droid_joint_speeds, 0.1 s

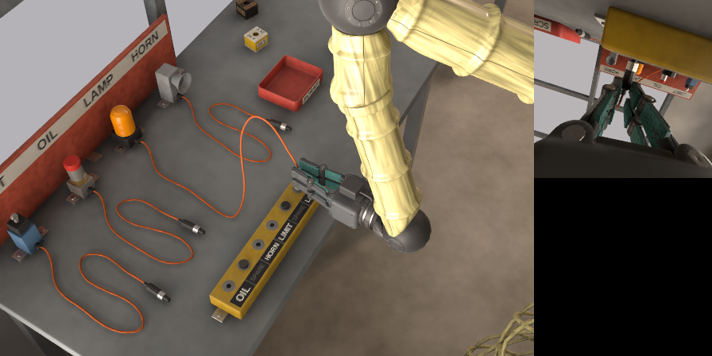R joints 120 1 11 139 38 107 2, 613 -272 938, 85 -52 -6, 52 85 -1, 15. Torso joints 636. Camera 561 513 1953, 10 -60 -79, -99 -11 -4

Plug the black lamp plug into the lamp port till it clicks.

[0.00, -0.14, -0.07, 0.00, 0.08, -0.07, 0.14, 1.00, -0.001]
